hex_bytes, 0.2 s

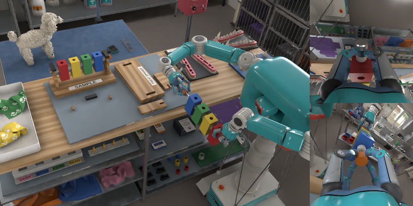R 220 1078 1234, 51 16 -84, -85 24 -47, 29, tips 0 -21 123, 19 0 123, 0 22 123, -21 0 123. L 387 1123 955, -16 96 25, -25 20 -95, 36, tips 0 9 121, 10 0 122, 0 -40 123, -39 0 122. Base. Camera 1256, 4 69 73, 100 -6 0

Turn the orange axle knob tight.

800800800800800800D6C8008278008148008088007D58017D2800808800800800800800800D4E800800800800800800800800800800800800800800800
